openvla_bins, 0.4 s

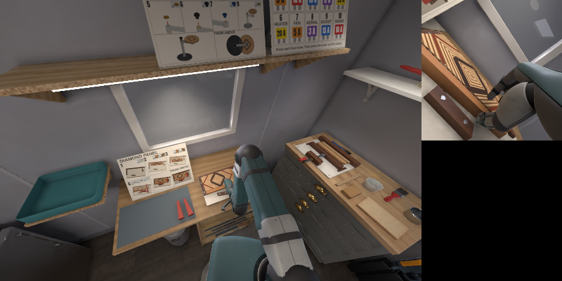R 111 303 962, 2 26 97, -26 -93 25, 16, tips 15 25 125, 16 69 125, 6 44 74. Base. Camera 942, 0 -71 -70

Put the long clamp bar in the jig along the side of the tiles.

128 126 128 128 128 128 41 128 128 128 128 128 128 128 128 128 128 128 128
